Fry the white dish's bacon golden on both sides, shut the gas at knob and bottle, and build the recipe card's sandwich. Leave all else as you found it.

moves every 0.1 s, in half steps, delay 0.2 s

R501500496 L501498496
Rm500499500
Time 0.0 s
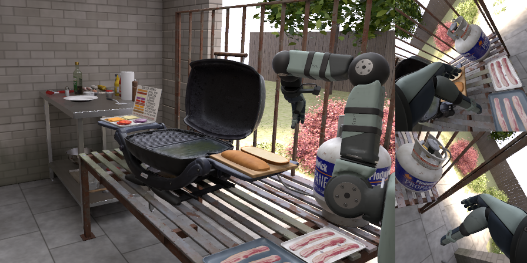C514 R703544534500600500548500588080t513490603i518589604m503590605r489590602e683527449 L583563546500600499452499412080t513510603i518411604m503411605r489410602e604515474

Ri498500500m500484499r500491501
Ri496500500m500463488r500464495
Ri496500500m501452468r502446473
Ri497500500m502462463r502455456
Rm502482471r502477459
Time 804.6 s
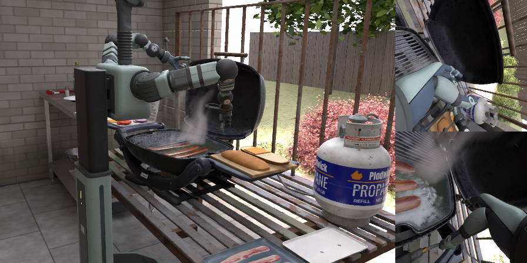C514 R529604714500600502513498599080t513484600i517592603m504595602r490596599e527525621 L482530751599500484490423437039t512496604i513426605m506463562r492466555e379505769

B505549567
B505552572
B505555575
B505557579
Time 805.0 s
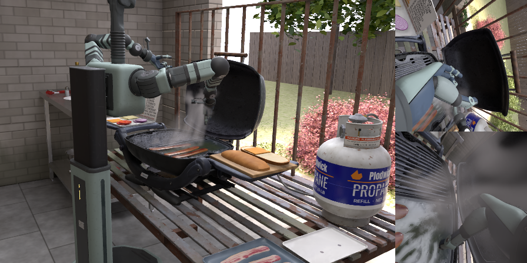C514 R506604749499600502495498600080t513484600i517592603m504595602r490596599e520525662 L454530778600500502501423436039t512496604i513426605m506463562r492466555e345504778

B504558580
B504559580
B505558579
B505556578
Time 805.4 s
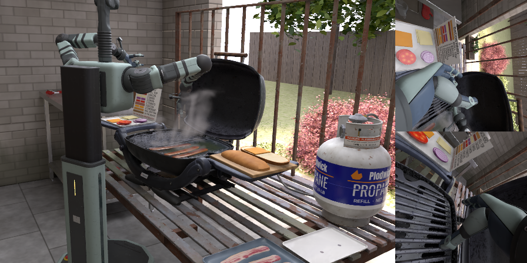C514 R460604795499600501468498595080t513484600i517592603m504595602r490596599e500525709 L401530808596500529518423439039t512496604i513426605m506463562r492466555e303504779

B504553575
B504551570
B505546563
B505542557
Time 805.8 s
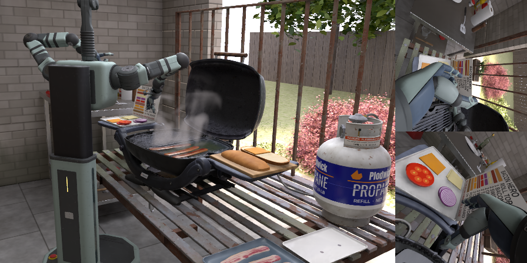C514 R414604822499600501448498585080t513484600i517592603m504595602r490596599e471525748 L354530822587500549531423444039t512496604i513426605m506463562r492466555e264504772

B504536550
B503530541
B503523533
B502517523
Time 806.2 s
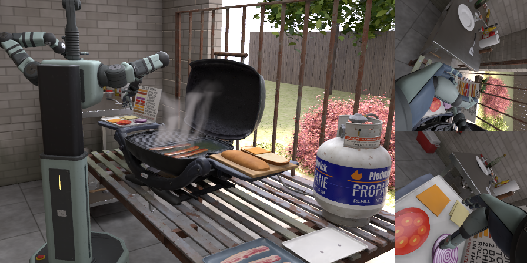C514 R384604833499600501437499578080t513484600i517592603m504595602r490596599e447525770 L325530825580500560538423449039t512496604i513426605m506463562r492466555e239504762

B502510514
hold
hold
hold
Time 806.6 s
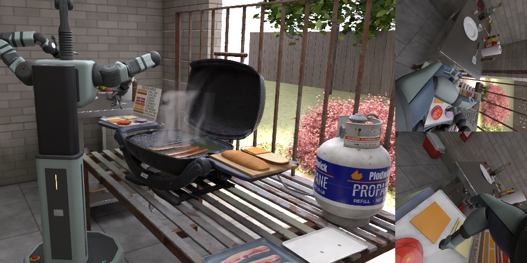C514 R373604836499600501434498575080t513484600i517592603m504595602r490596599e439526776 L314529825577500564541423451039t512496604i513426605m506463562r492466555e231504758

hold
hold
hold
hold
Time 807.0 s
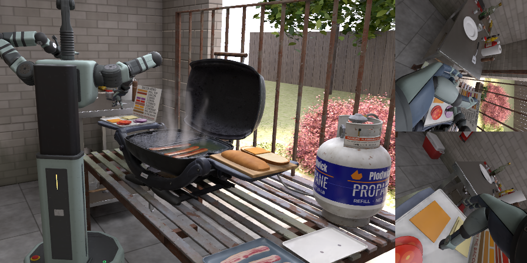C514 R374604836499600501434498575080t513484600i517592603m504595602r490596599e439526776 L316529825577500564541423451039t512496604i513426605m506463562r492466555e231504758

hold
hold
hold
hold
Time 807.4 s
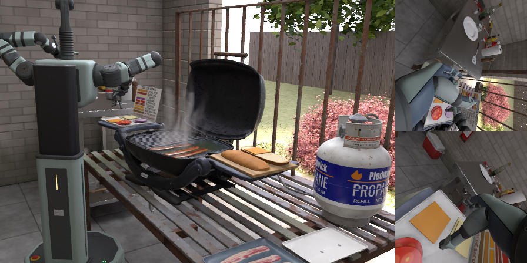C514 R374604836499600501434498575080t513484600i517592603m504595602r490596599e439526776 L315530825577500564541423451039t512496604i513426605m506463562r492466555e231504758

hold
R493522493500502500500t500504502i500499500m500496502r500497502
R487548486500506500500t500506502i500496501m500498500r500495503
R485564484500506500500t500519504i500489503m500494501
